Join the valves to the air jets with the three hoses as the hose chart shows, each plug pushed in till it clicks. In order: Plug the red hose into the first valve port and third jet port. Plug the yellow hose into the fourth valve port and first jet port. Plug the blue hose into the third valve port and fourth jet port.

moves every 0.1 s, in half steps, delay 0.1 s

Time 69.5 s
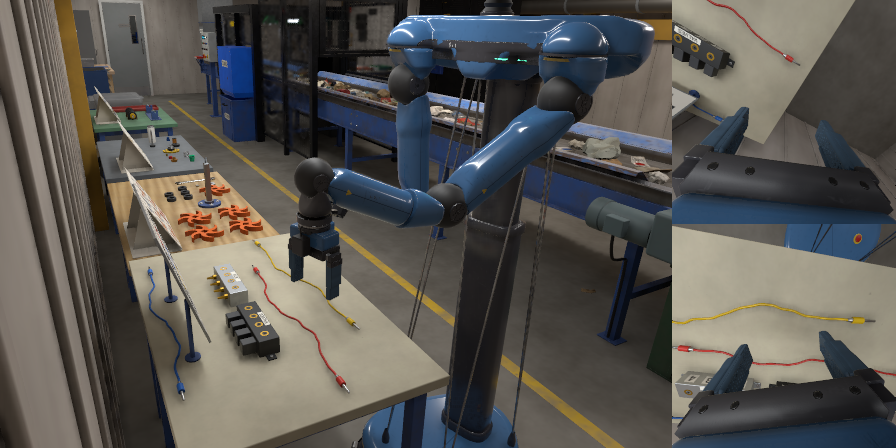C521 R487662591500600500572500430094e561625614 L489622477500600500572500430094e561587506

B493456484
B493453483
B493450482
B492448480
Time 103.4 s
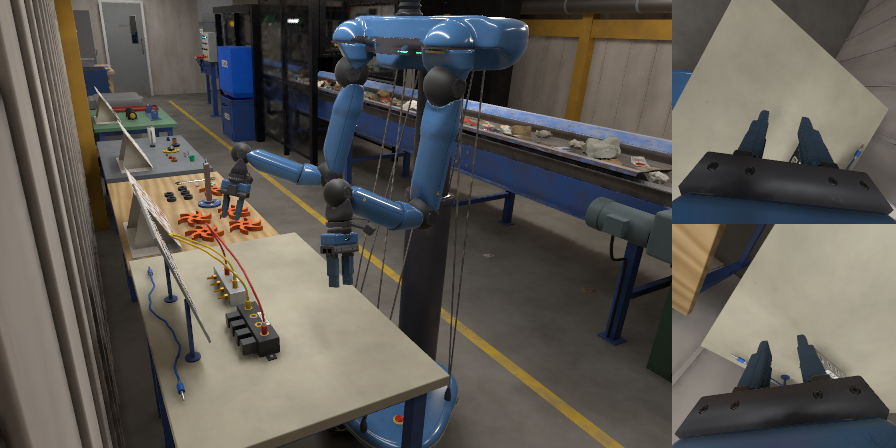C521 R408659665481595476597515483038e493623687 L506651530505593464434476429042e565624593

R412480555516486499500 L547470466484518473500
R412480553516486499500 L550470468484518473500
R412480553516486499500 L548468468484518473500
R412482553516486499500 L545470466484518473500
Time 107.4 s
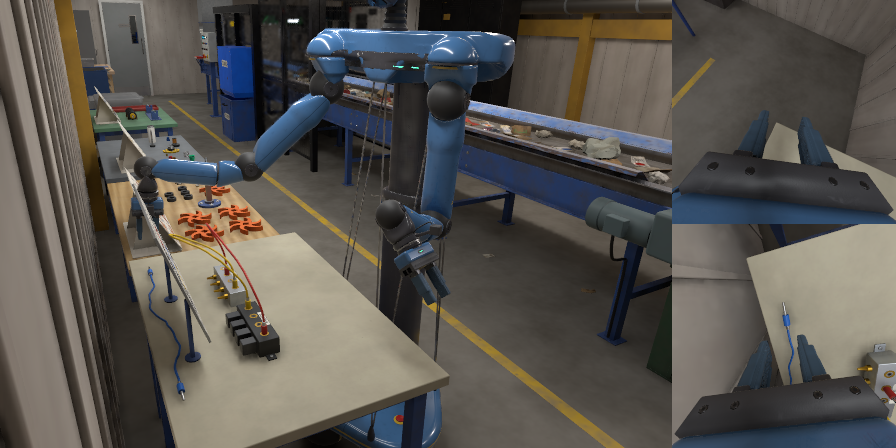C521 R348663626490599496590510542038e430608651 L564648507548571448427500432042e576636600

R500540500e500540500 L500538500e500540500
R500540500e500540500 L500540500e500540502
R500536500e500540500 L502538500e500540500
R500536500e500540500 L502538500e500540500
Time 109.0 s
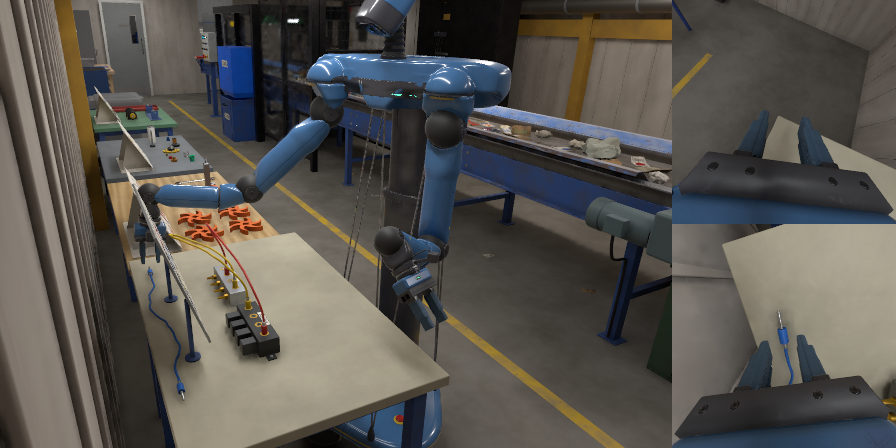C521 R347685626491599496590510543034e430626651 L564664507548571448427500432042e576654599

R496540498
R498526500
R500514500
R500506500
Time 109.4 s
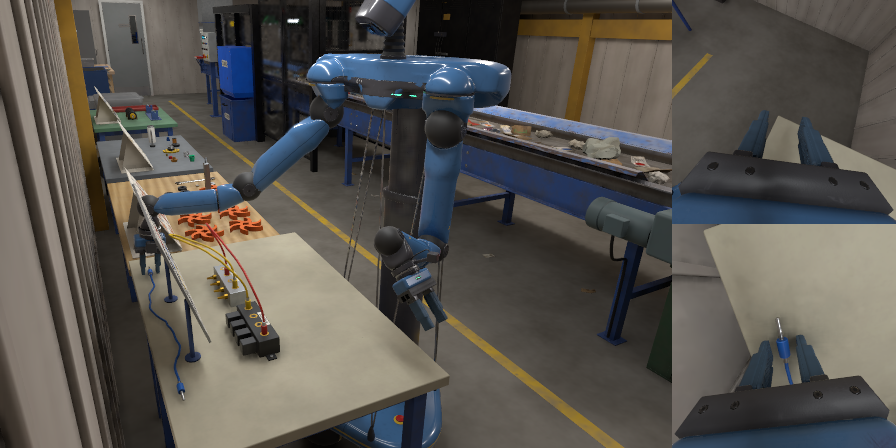C521 R346694625491600496589510544035e428624650 L564664507548571448427500432042e576654599

hold
hold
R500502500500500500466
hold
hold
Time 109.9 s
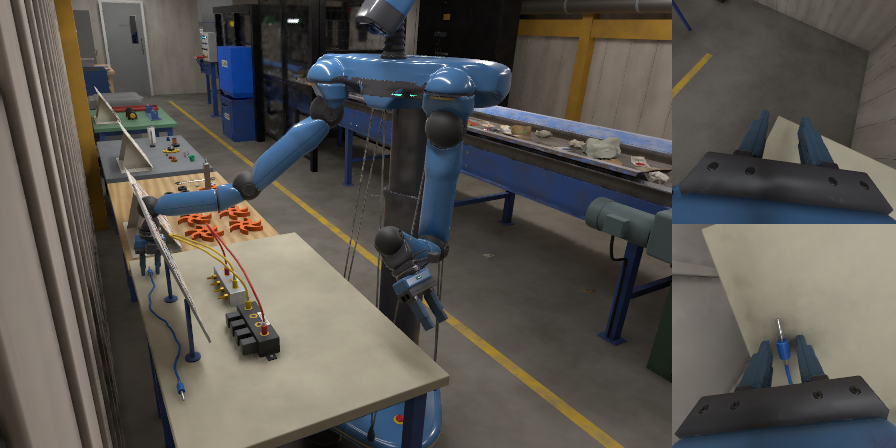C521 R346694625491599496589510544035e427623650 L564664507548571448427500432042e576654599

L500500500
hold
hold
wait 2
R498496502
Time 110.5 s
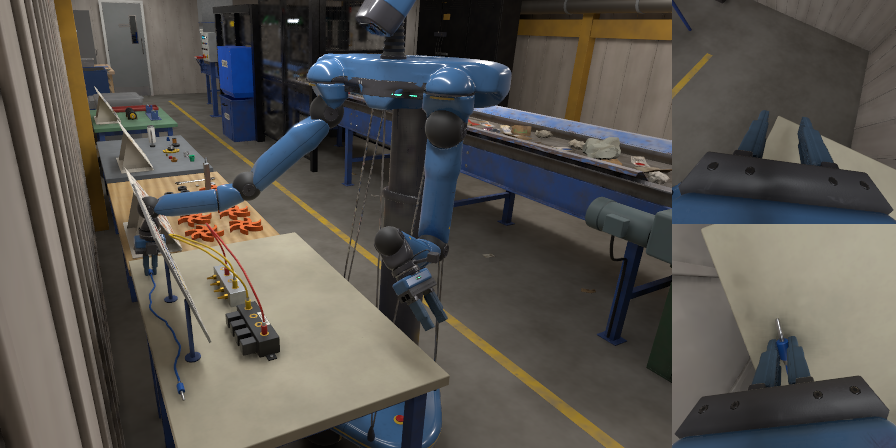C521 R346694625491599496589510544015e428623650 L564664507548571448427500432042e576654599

R496488506
R493474513498500504500
R488460521496498506500
R482444531495498510500
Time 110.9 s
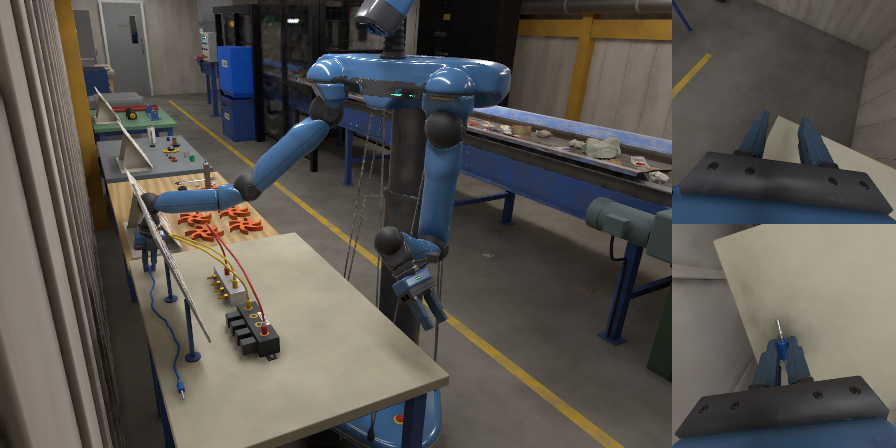C521 R345690627489599495589512544015e428625651 L564664507548571448427500432042e576654599

R475432540491500515500
R472424546489500519500
R468416551490500521500
R466416551490500521500
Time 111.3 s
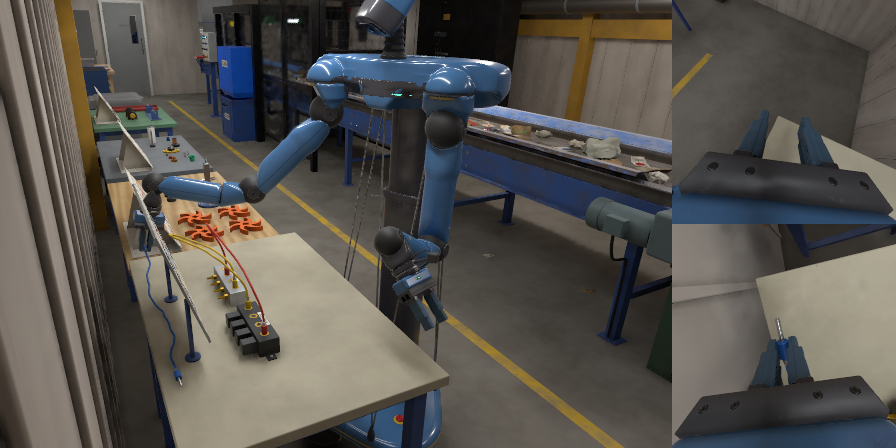C521 R339675637476596488586526543015e431628657 L564664507548571448427500432042e576654599

R464414551488500523500
R468412549488500523500
R472408546488500523500
R475404538490500523500
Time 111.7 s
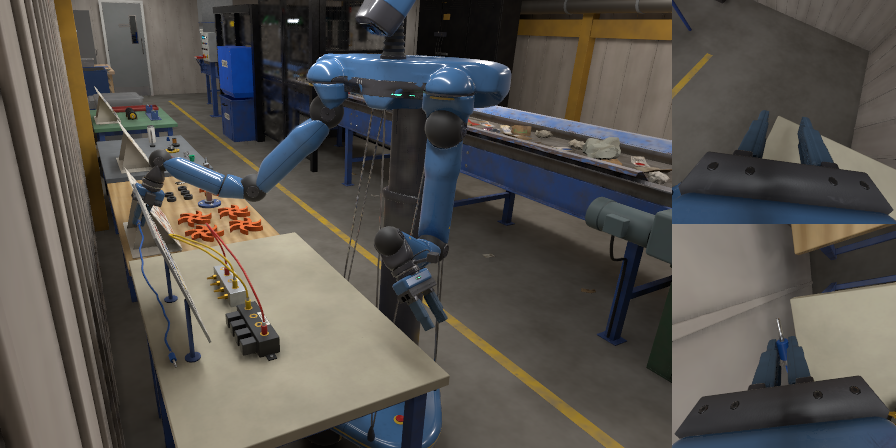C521 R332655648460590480580545540015e431629664 L564664507548571448427500432042e576654599

R480402530490500523500
R487400519490500521500
R493396511490500521500
R498394506489500519500
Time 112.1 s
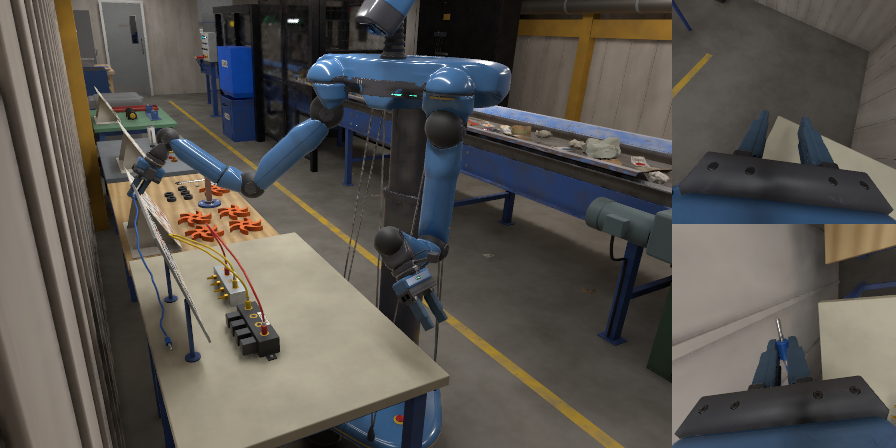C521 R328633653446580473571561536015e429628669 L564664507548571448427500432042e576654599

R500392504489500519500
R500390504490500521500
R500390502490500521500
R502390500489498519500
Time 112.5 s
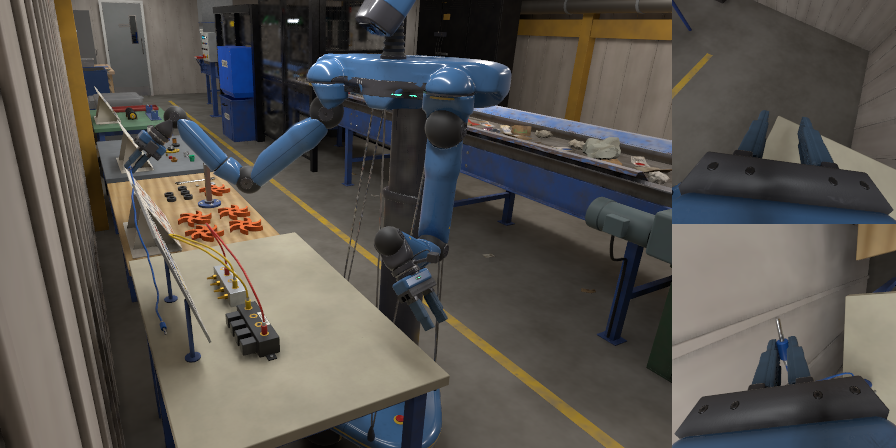C521 R328609654434568468561573530015e425624671 L564664507548571448427500432042e576654599

R504392500489498519500
R508392499490496521500
R512392497488494521500
R516390495488492521500
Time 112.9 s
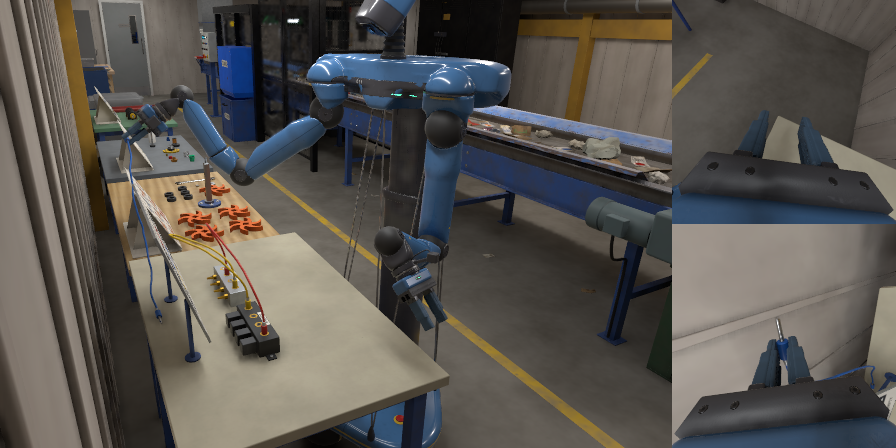C521 R329584654426554461548584525015e421618674 L564664507548571448427500432042e576654599

R519392492488490521500
R521396490487490519500
R521402490487490519500
R519416492489492517500
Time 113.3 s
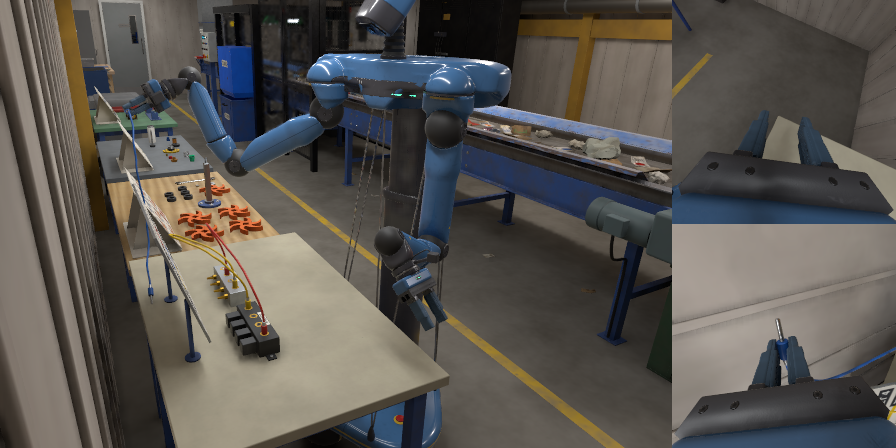C521 R334561652421538451533592520015e416611677 L564664507548571448427500432042e576654599

R516434495491494513500
R510454497495496508500
R506472498496496506500
R502486498
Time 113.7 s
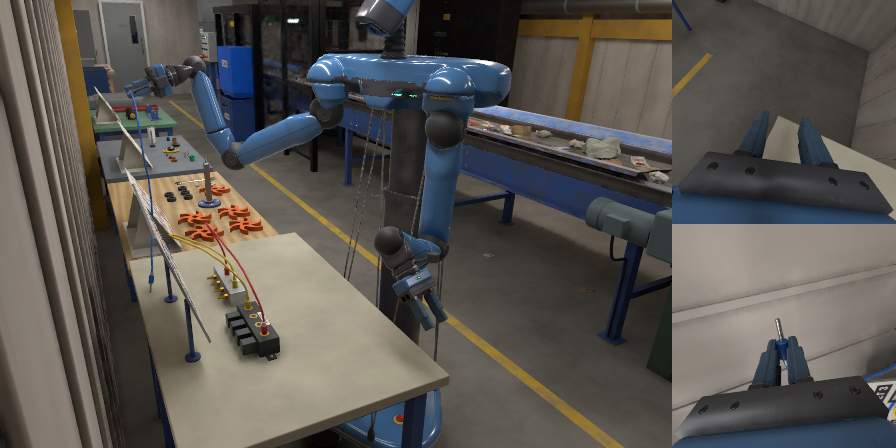C521 R337548651421529446524596516015e413605679 L564664507548571448427500432042e576654599

hold
hold
R502500500
hold
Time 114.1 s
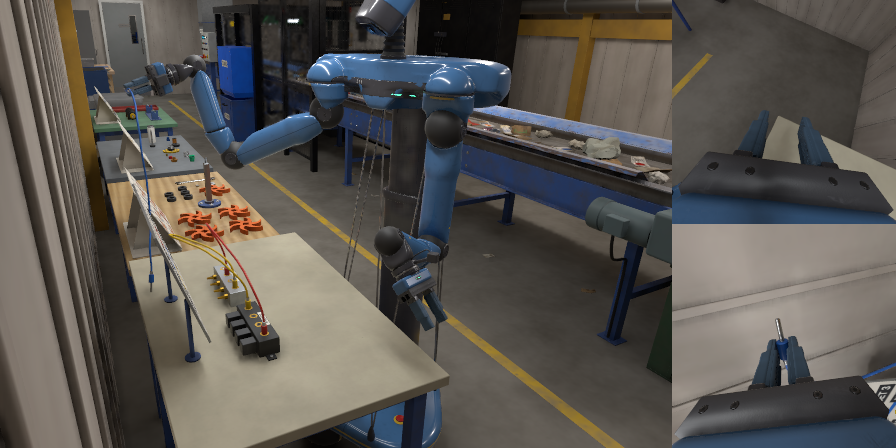C521 R337547651421528445523596516015e413605679 L564664507548571448427500432042e576654599

hold
hold
hold
hold
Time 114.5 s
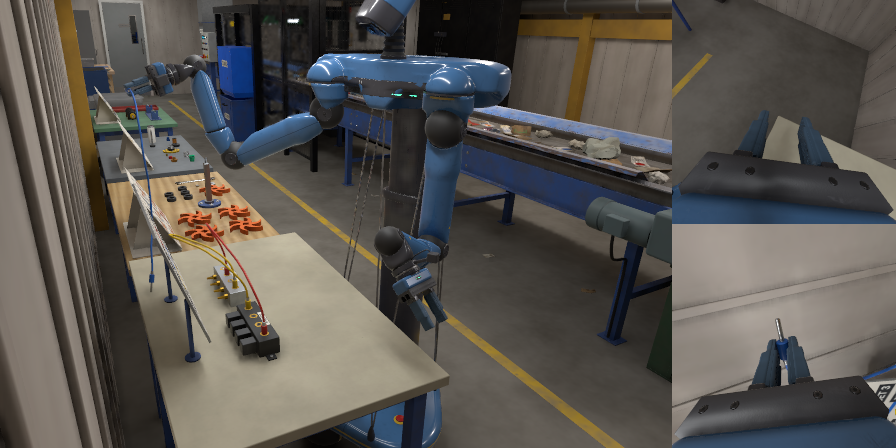C521 R337547651421528445523596516015e413605679 L564664507548571448427500432042e576654599

hold
B499501499
B496506495
B490514488
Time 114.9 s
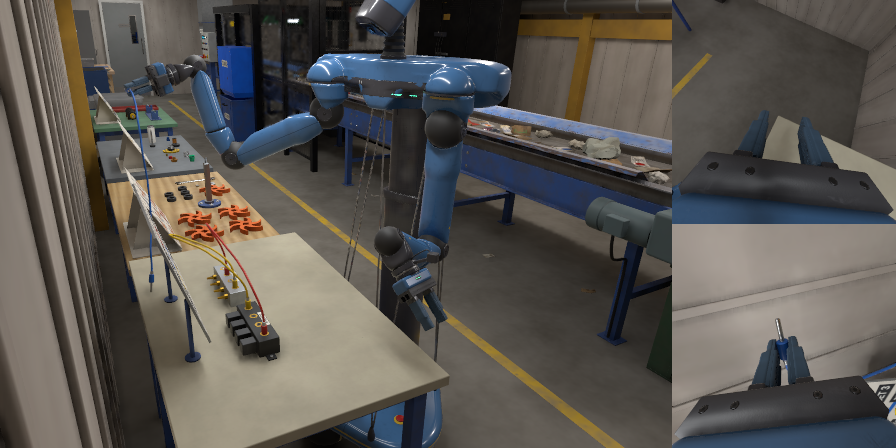C521 R337547652421528446523596516015e413605680 L564664507548571448426500432042e576654599

B485523481
B480530476
B476536471
B474540467
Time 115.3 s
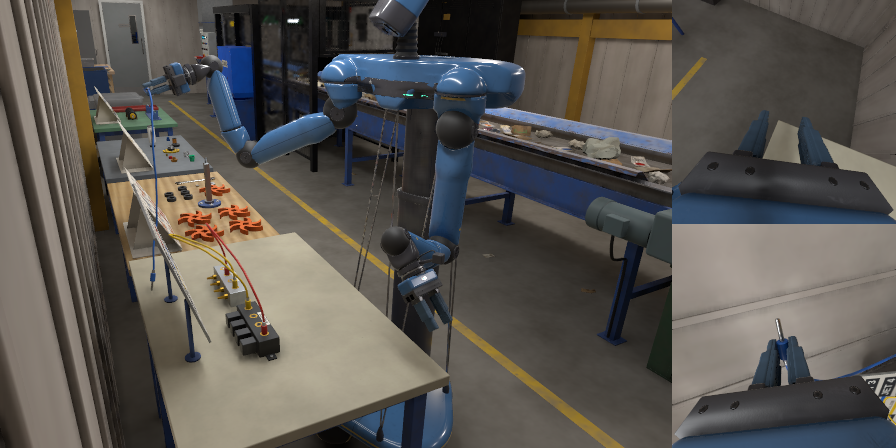C521 R350548664418528451524596514015e426605686 L568664506545571445422500437042e584654597

B473543464
B472544463
B472543464
B474540466
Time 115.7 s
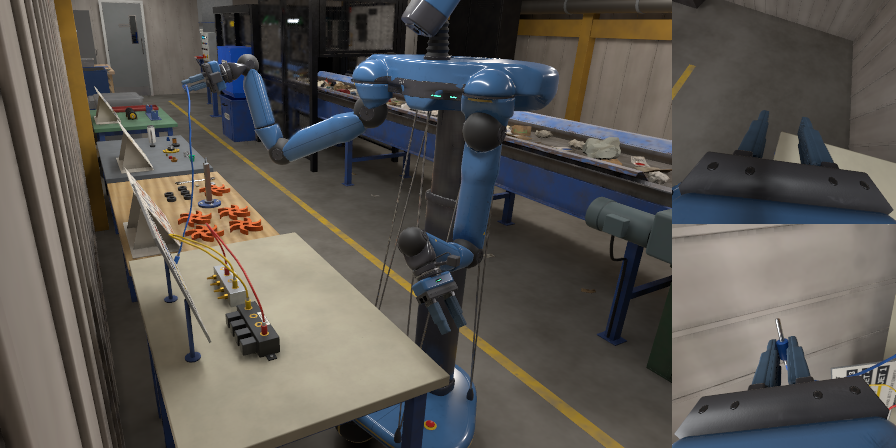C521 R376547684413528460525596511015e452605697 L574664502538571441416500446042e600654591

B476536469
B480531474
B484524480
B489516486
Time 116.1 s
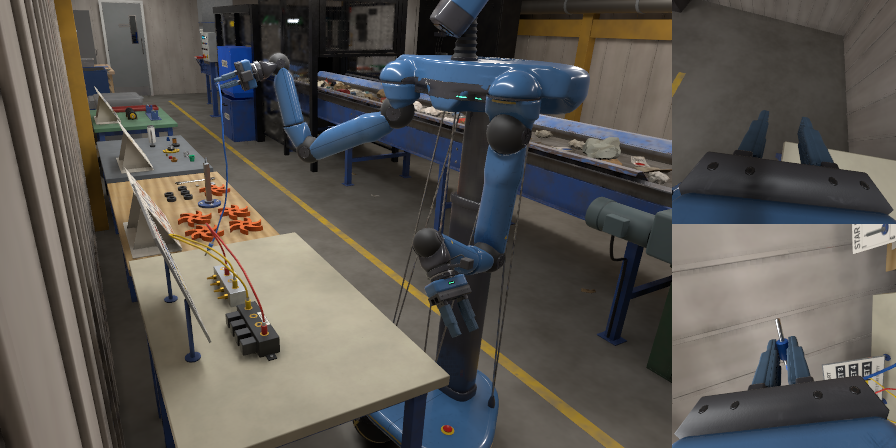C521 R397546696410527467526596509015e476605704 L579664499533571438412500453042e613654585

B495507494
hold
hold
hold
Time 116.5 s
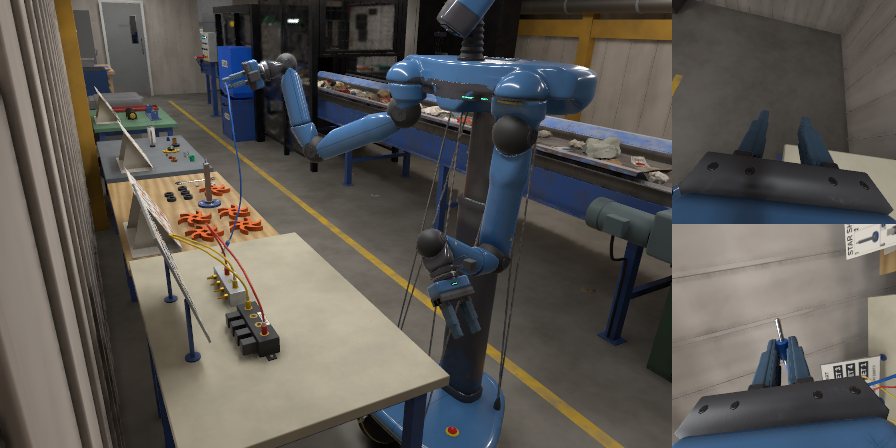C521 R402547699409528470526596509015e483605705 L580664498531571437411500455042e617654583

hold
hold
hold
hold
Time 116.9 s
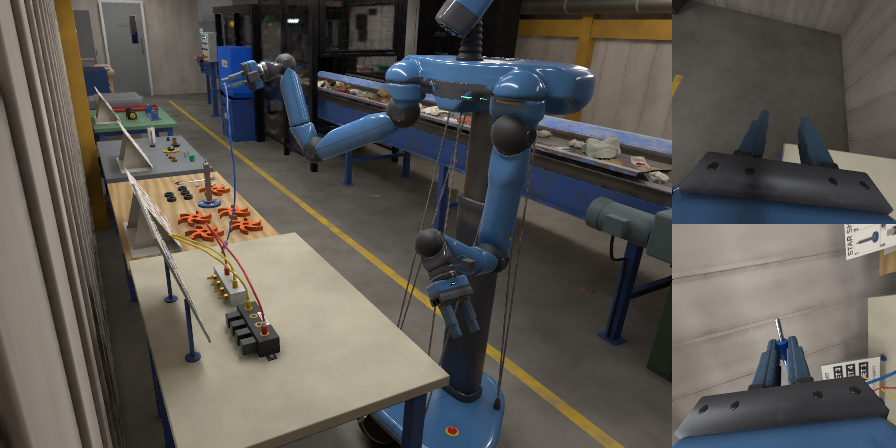C521 R402547699409528470526596509015e483605705 L580664498532571437411500455042e617654583

hold
hold
hold
hold
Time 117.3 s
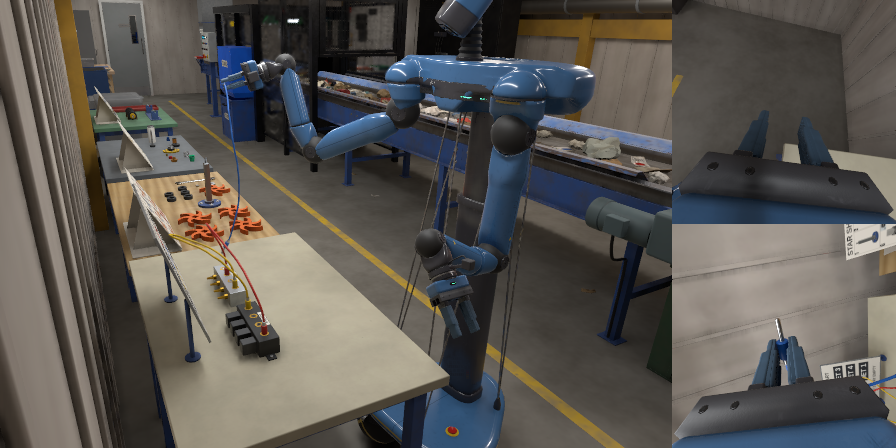C521 R401547699409528470526596509015e483605705 L580664498532571437411500455042e617654583

R507496489
R512496477498496502500
R517498461498492504500
R522498444496490504500
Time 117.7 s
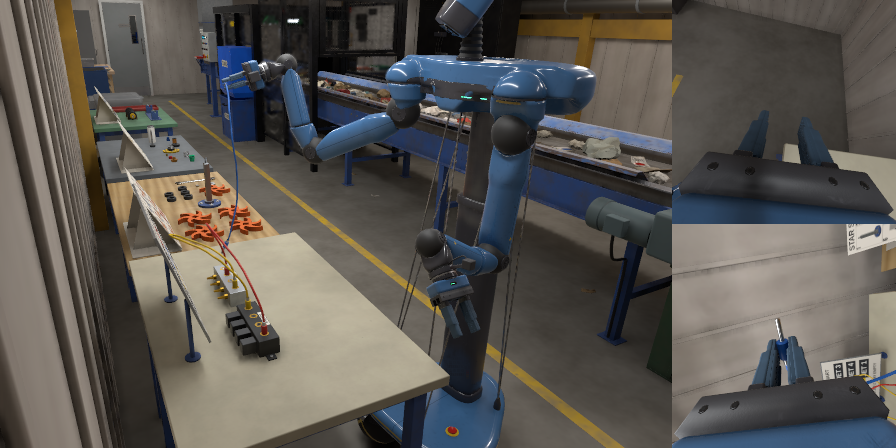C521 R403547696409526468525596509015e483606704 L580664498532571437411500455042e617654583

R532496423496488506500
R539494409497486508500
R542492400495484508500
R544492396495484508500
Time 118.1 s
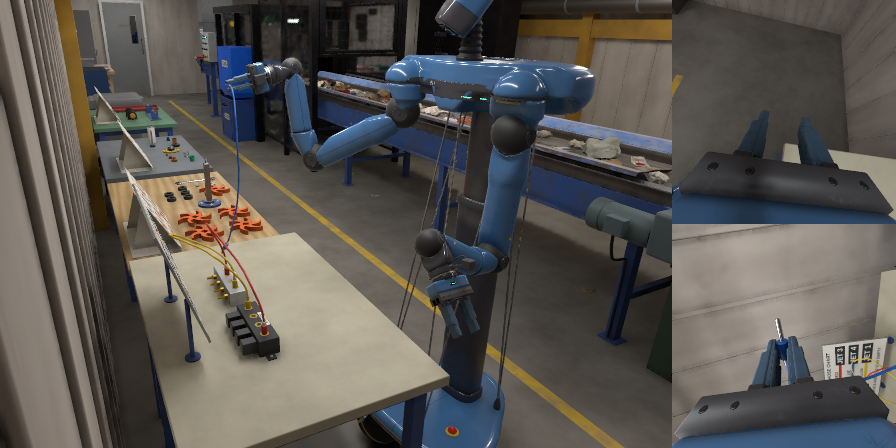C521 R411546678411521459519598508015e483610697 L580664498532571437411500455042e617654583

R546492396495484508500
R544492398495482508500
R544492398495482508500
R546494398495484508500
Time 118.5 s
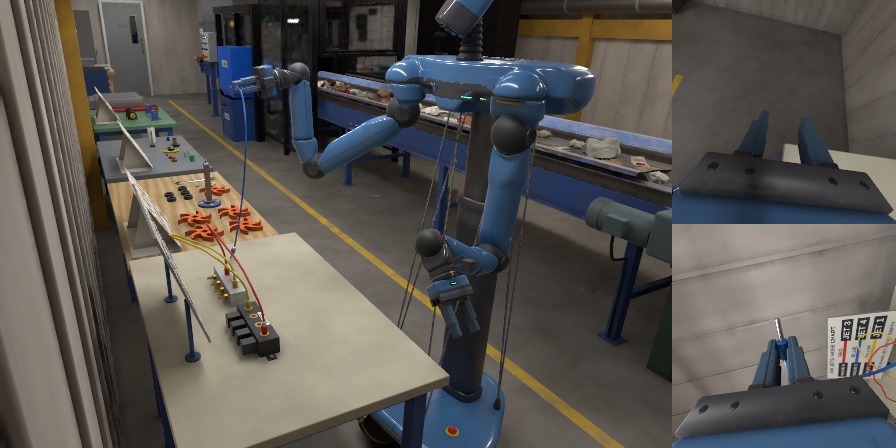C521 R421544655416513447512599506015e483615686 L580664498532571437411500455042e617654583

R546492398495484508500
R546492398495484508500
R550492400496488506500
R552492404498492504500
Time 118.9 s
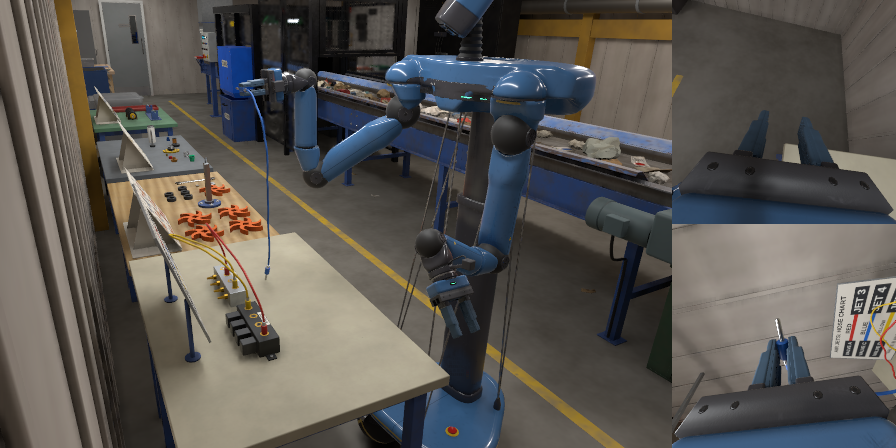C521 R431543632422506438505600503015e485619671 L580664498532571437411500455042e617654583

R553490406498494502500
R555490405500496500500
R557490407
R559490409
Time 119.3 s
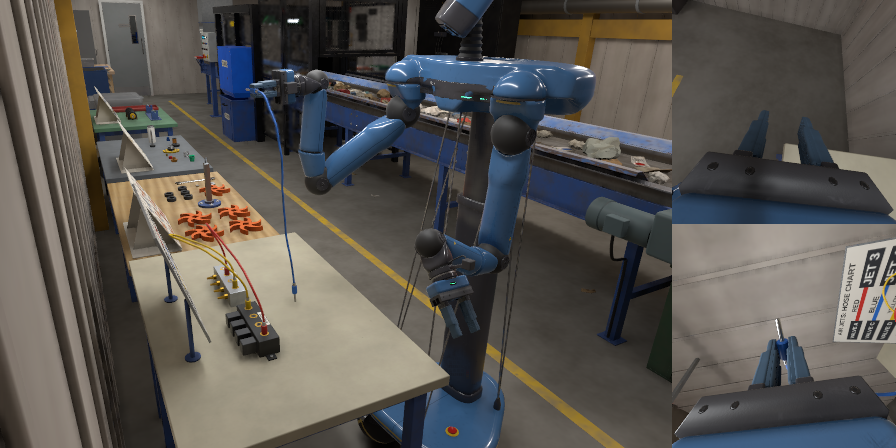C521 R443541611424505435503600503015e488619652 L580664498532571437411500455042e617654583

R559488409502500498500
R559488409
R557490411
R557490411500500498500
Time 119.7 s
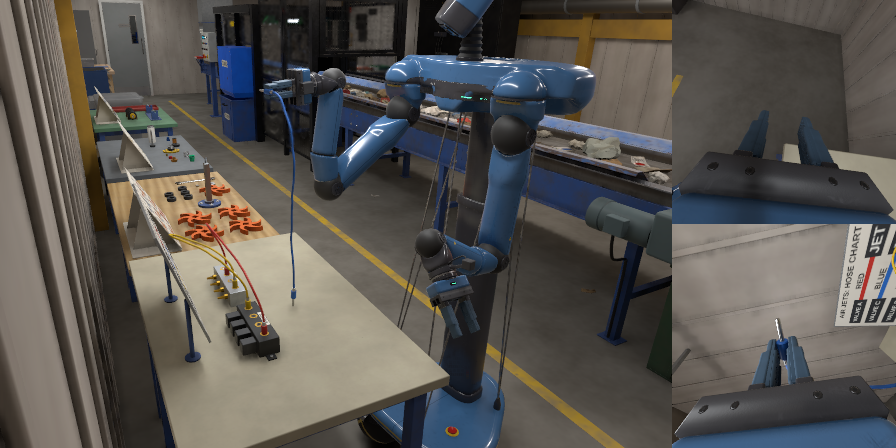C521 R456539591425506435505600504015e496615630 L580664498532571437411500455042e617654583

R557492409502500498500
R557496409502502498500
R557498409504504496500
R557502409504504494500
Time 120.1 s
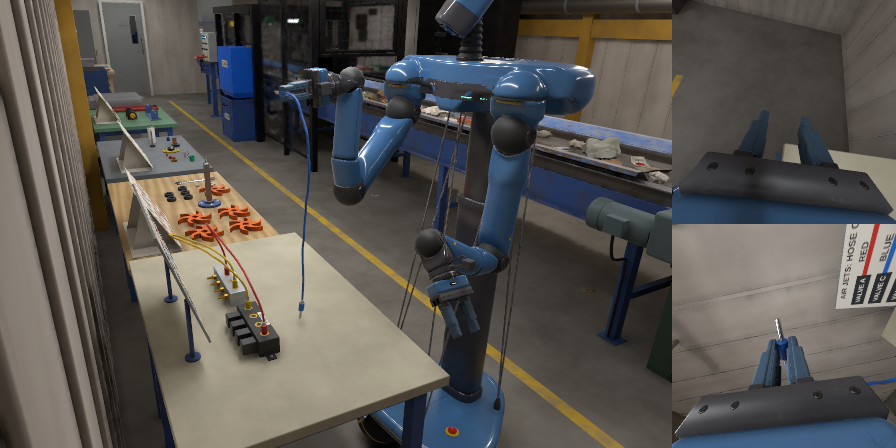C521 R469538570424509436507600505015e512613611 L580664498532571437411500455042e617654583

R555508411504506494500
R552514418506506494500
R545524432506506494500
R536536447506504494500
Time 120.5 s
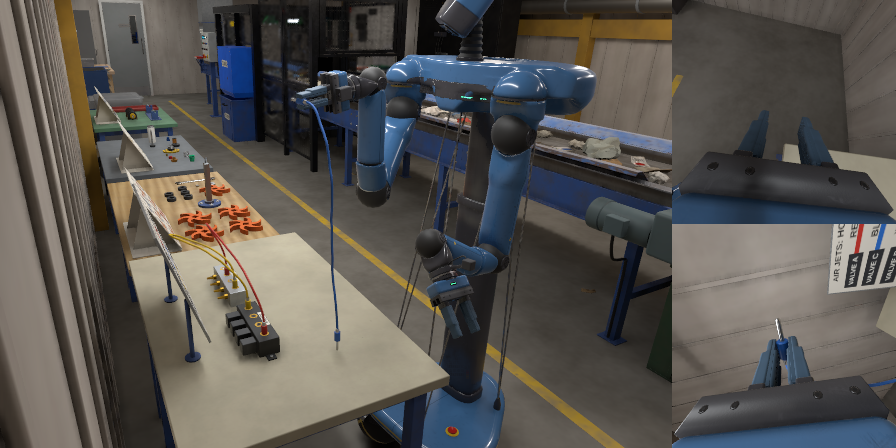C521 R480540551422515440512599509015e529610600 L580664498532571437411500455042e617654583

R525550466506504494500
R515558485503504492500
R506558498504504494500
R500552506504502496500
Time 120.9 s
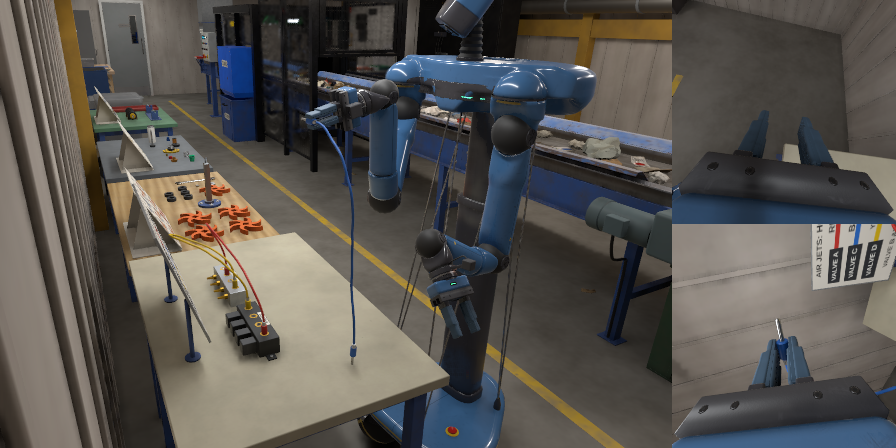C521 R485552545421521443518598512015e538615600 L580664498532571437411500455042e617654583

R501538508502502496500
R500522506502502498500
R500510502
hold
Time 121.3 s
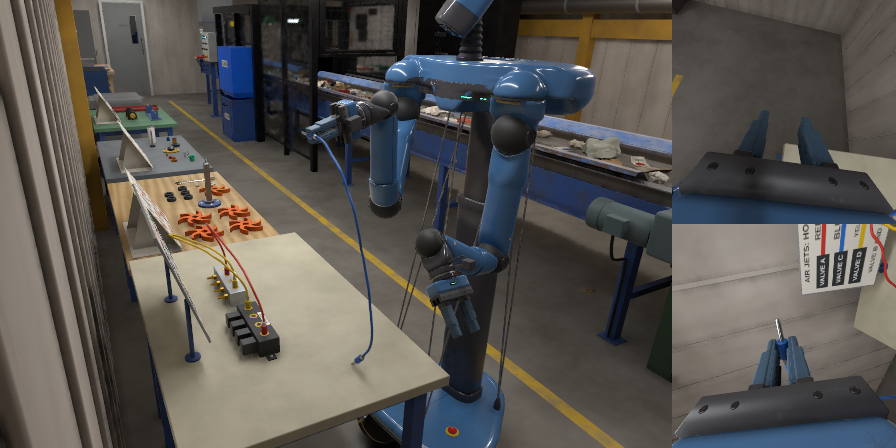C521 R485559546420524445520597514015e539620604 L580664498532571437411500455042e617654583

R500500500
hold
hold
hold
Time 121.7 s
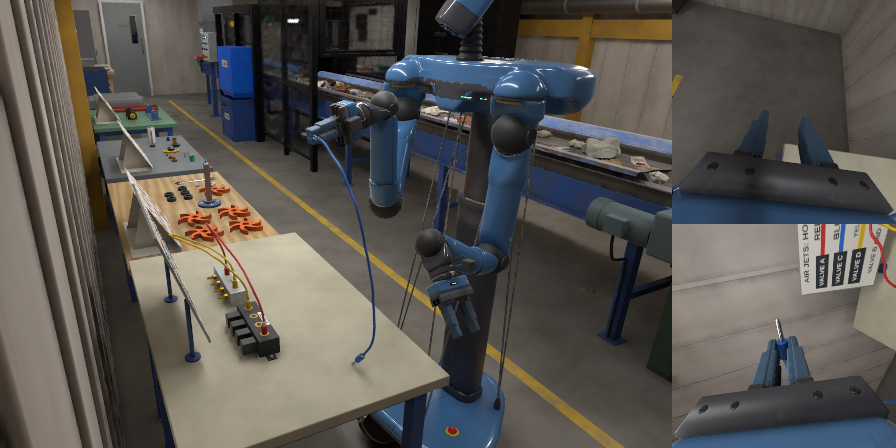C521 R485559546420524445520597514015e539620604 L580664498532571437411500455042e617654583

hold
hold
hold
hold
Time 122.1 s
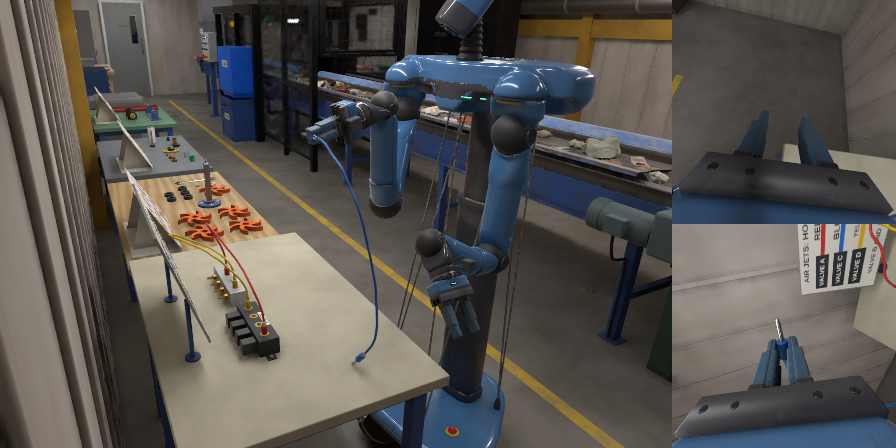C521 R485559546420524445520597514015e539620604 L580664498532571437411500455042e617654583

hold
R495510510500500498500
R488524525502502496500
R480542546504504494500
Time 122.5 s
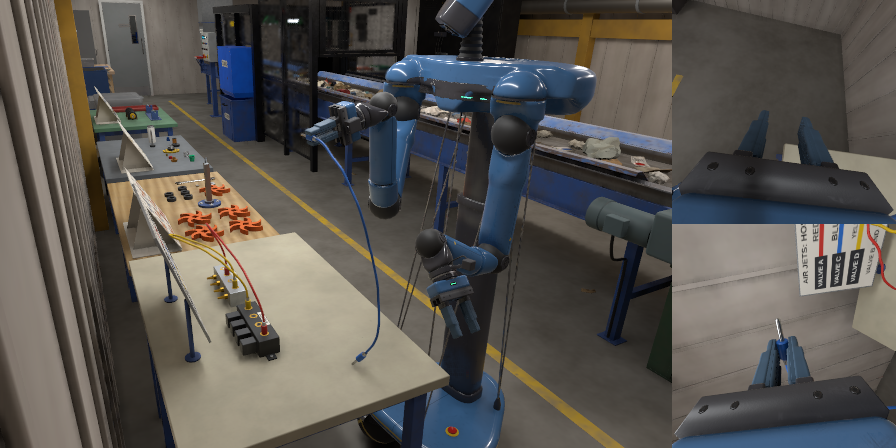C521 R485561547420525445521597514015e539621605 L580664498532571437411500455042e617654583

R471558561505504492500
R466568571505504492500
R464572575505504492500
R464572575505506492500
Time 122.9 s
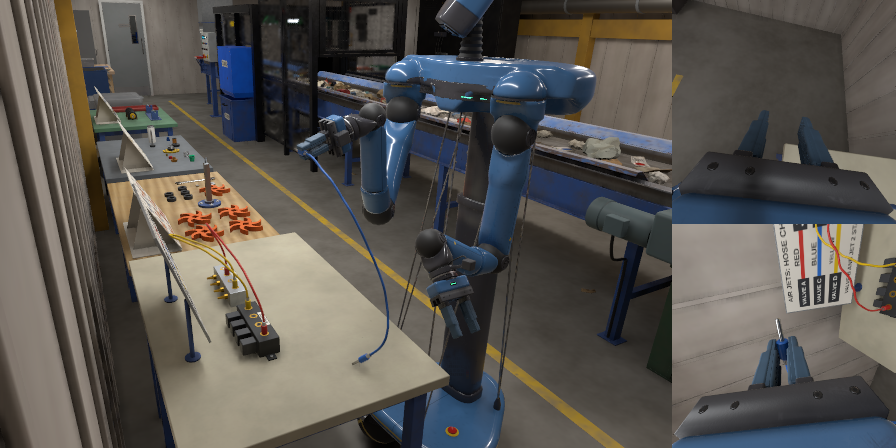C521 R478574561421531448527595517015e535630614 L580664498532571437411500455042e617654583

R464570575507506489500
R464572575507506489500
R464572573505504490500
R464572575505504490500
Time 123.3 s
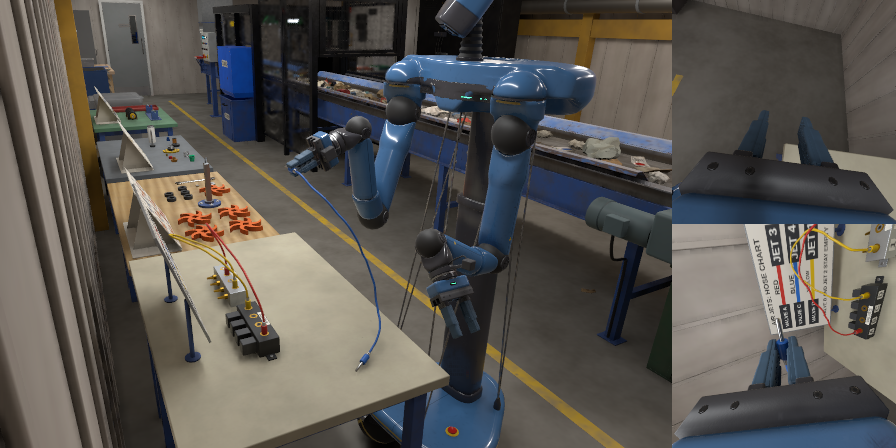C521 R470591578421540453534592520015e532640630 L580664498532571437411500455042e617654583

R464572575507506489500
R466574575507504487500
R468576573509504485500
R470578571511502481500
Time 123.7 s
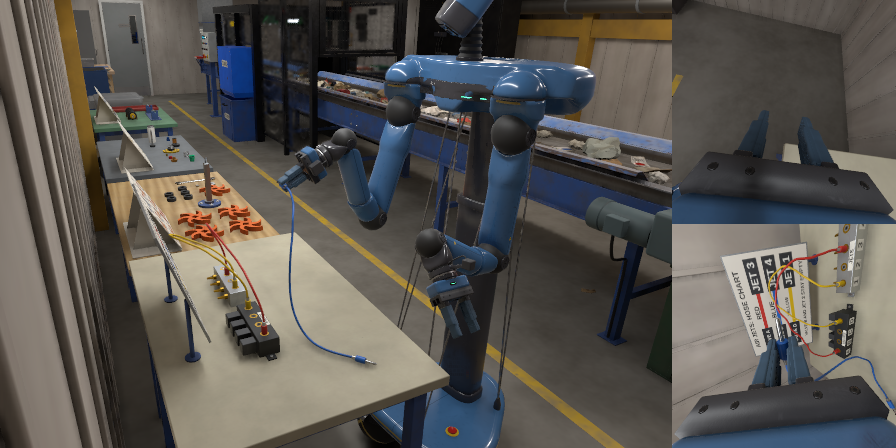C521 R462607594424549457543587524015e533647646 L580664498532571437411500455042e617654583

R471582568512502479500
R472582570512502477500
R472582570512502477500
R472580570512502477500
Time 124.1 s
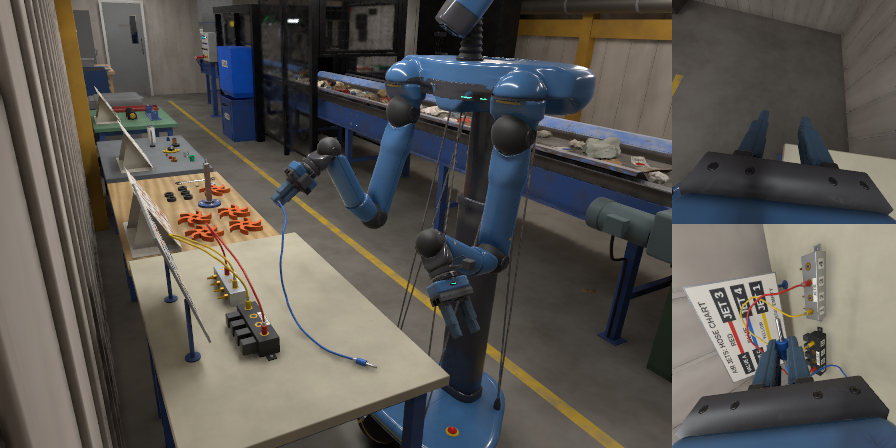C521 R455625610433564463557576530015e535651657 L580664498532571437411500455042e617654583

R473580568514502477500
R473580568514500477500
R474582570512500477500
R474580572512502477500
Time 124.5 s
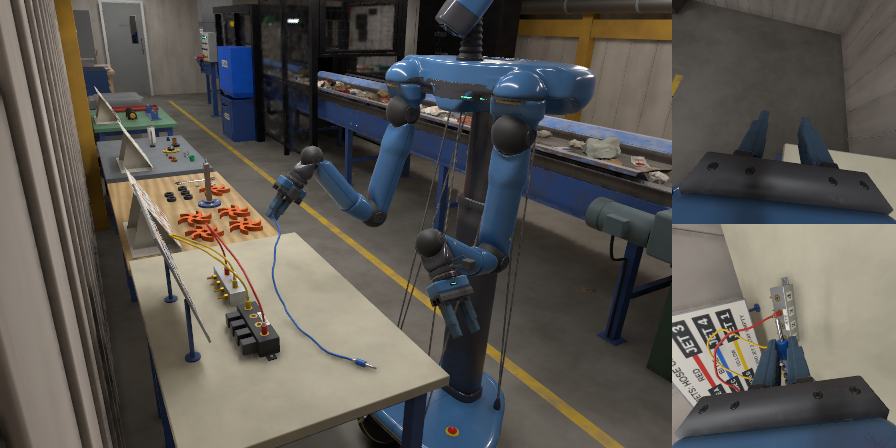C521 R449644625446579471569562537015e535652664 L580664498532571437411500455042e617654583

R474578570512502477500
R474578570512502477500
R474580570512502477500
R474578570514502477500
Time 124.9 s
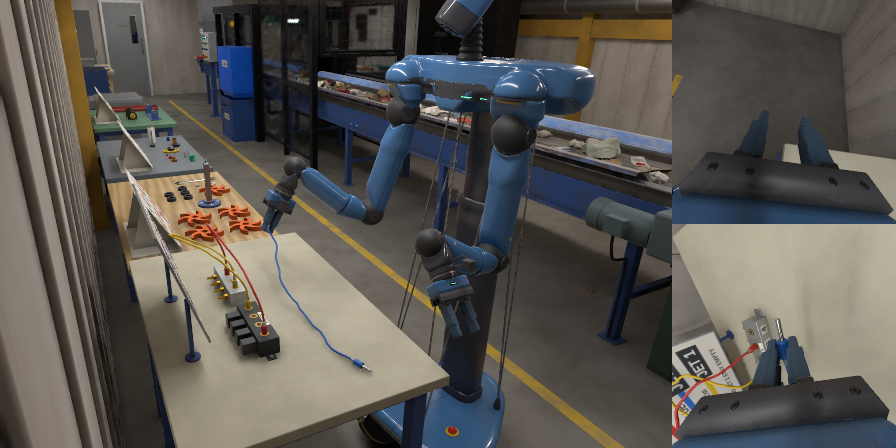C521 R443660639459588478579547541015e533651667 L580664498532571437411500455042e617654583

R474576570514502477500
R474576570512500477500
R475574566512500479500
R480566556511502481500
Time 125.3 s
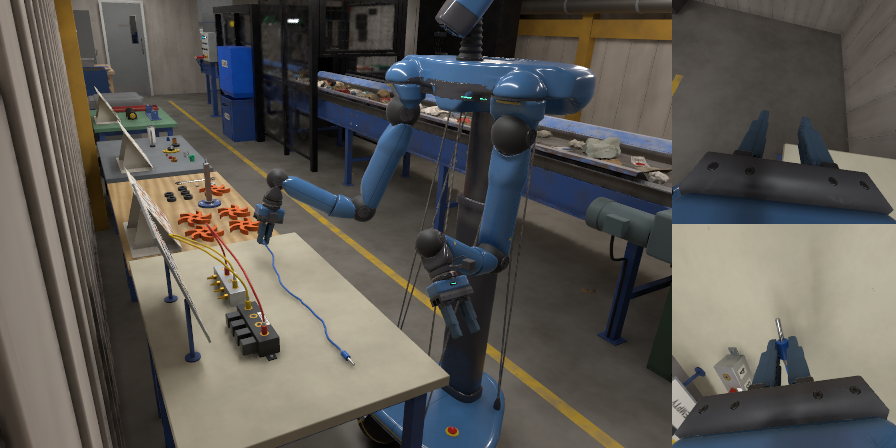C521 R437680657478597488586525544015e526649670 L580664498532571437411500455042e617654583

R485556543511502485500
R492542529509500487500
R495534518505500490500
R497522510504500494500
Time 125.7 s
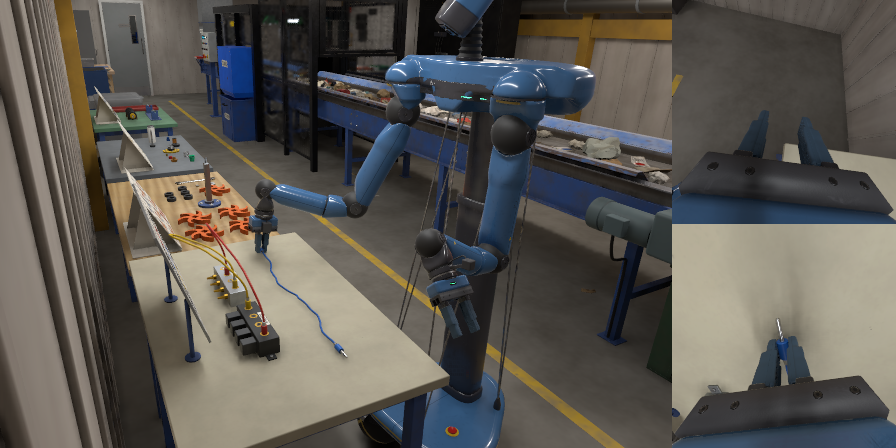C521 R434692665490599494589512545015e519646671 L580664498532571437411500455042e617654583

R498514506504500496529 L498500500500500500503
R500506502 L486502505
L471506512500500500509
R500492500502500502500 L444514523
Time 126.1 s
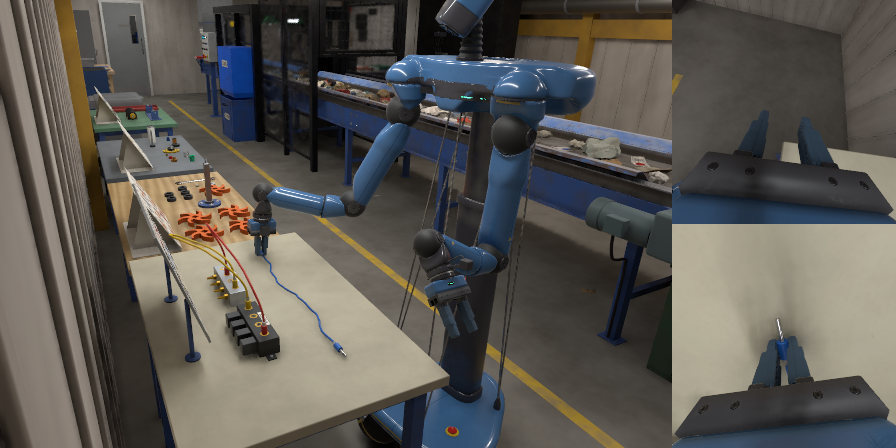C521 R433694666493600496589508545015e517645672 L578665498532571437411500455042e616654582

R500486500506500504500 L422518532500500500515
R500486500517502507500 L411520537
R500488500527502510500 L405524538500500500522
R500488500533500511500 L405524538
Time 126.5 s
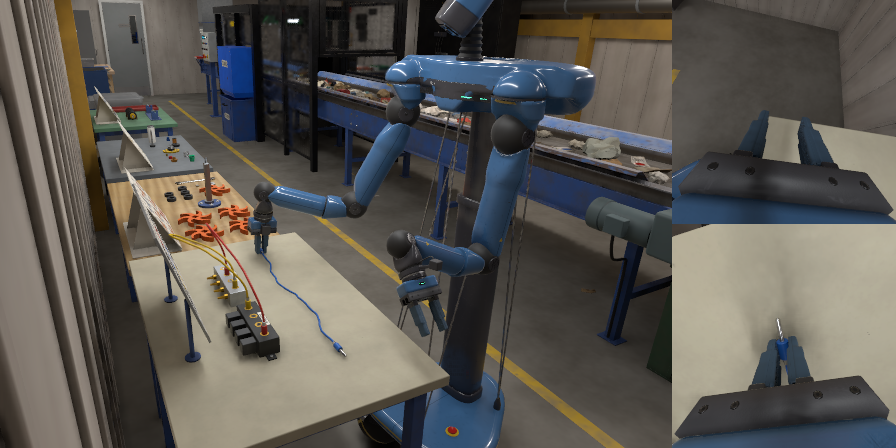C521 R433692666489599506589508545021e518646670 L560669506532570437411500455049e609654579

R500490500535502513500 L405522538502500502514
R500492500535502513500 L405522538
R500492502533502513500 L403522540500500500507
R500490502533502513500 L403522540
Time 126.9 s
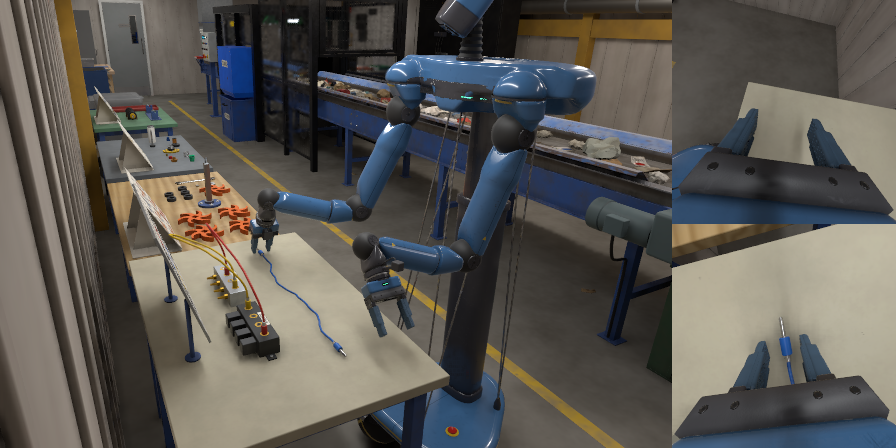C521 R433690666480594528589505546044e522647666 L541674513532571437411500455070e595651577

R500490500535500511500 L405522540500502502505
R500488498535500511500 L409522537502502502500
R502488500533502513500 L416520533
R502492500525502510500 L438514525
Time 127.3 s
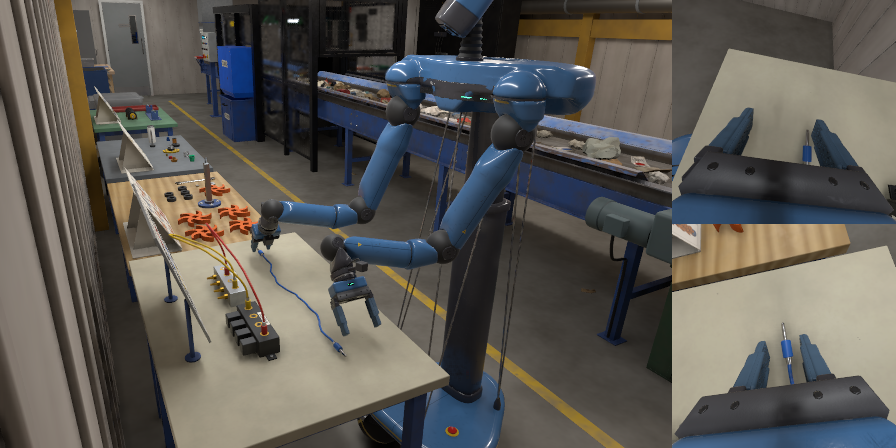C521 R433687666471579554589501546044e525648662 L518679523532570437411500455082e579644577

R500494500519500507500 L461508517
L481504508500500502500
R502498500 L494500500500500502503
L502500500
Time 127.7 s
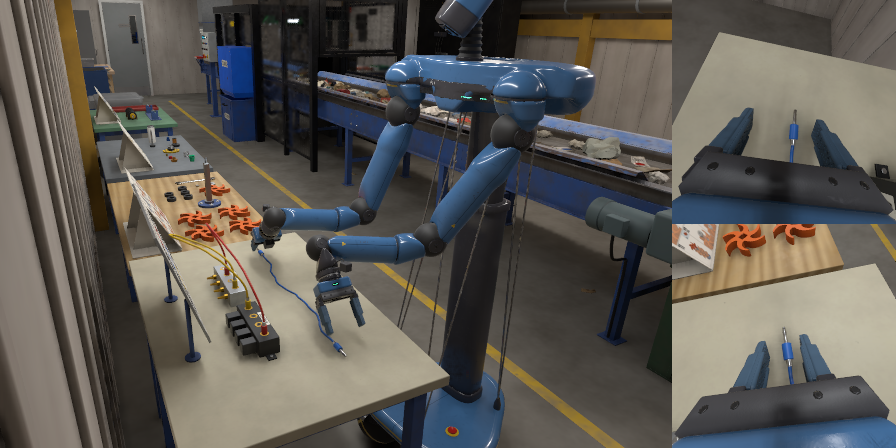C521 R433686666468571563589500546044e526648660 L510681526532570437411500455082e570638577

hold
hold
hold
hold
hold
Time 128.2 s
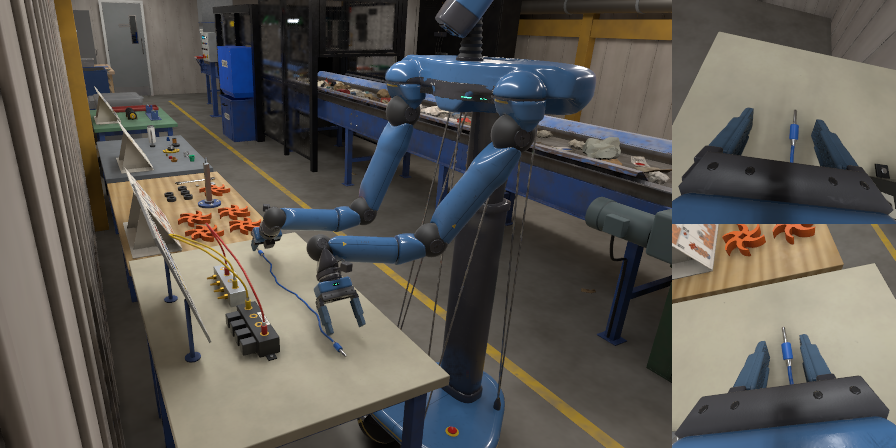C521 R433686666468571563589500546044e526648660 L510681526532571437411500455082e570639577

hold
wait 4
L502500498
hold
L500498500
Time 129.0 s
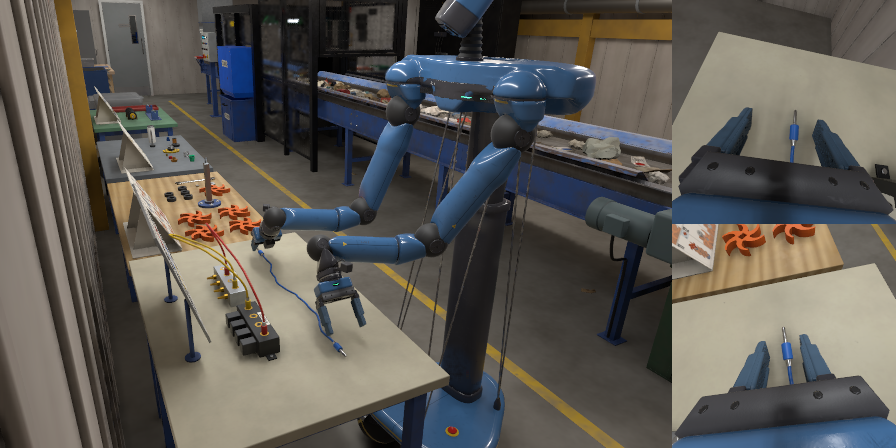C521 R433686666468571563589500546044e526648660 L510681525532571437411500455085e570639577

hold
L498500500500500500484
L494508496500498500500
R502502500500498500500 L485516493500496500460
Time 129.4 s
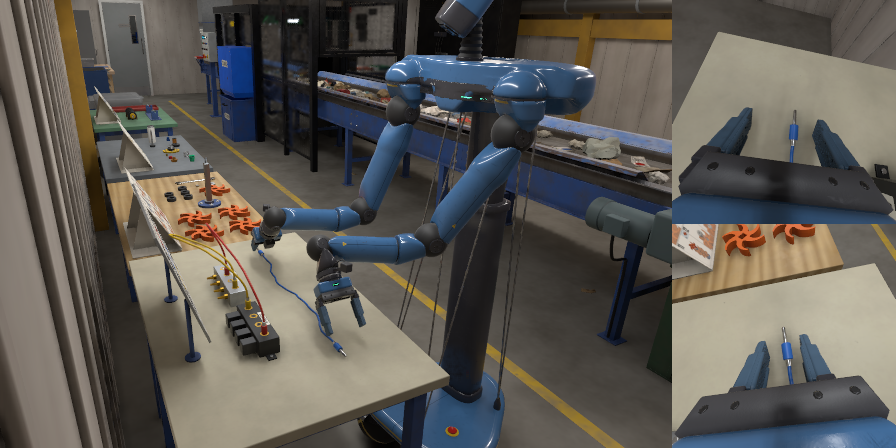C521 R433686666468571563589500546044e526648660 L510681525532571437411500455085e570639577

R502506500500494500500 L477526490500496500500
R502512500500494500500 L473534486500496500475
R500520500 L483536491
R500526500 L494532498
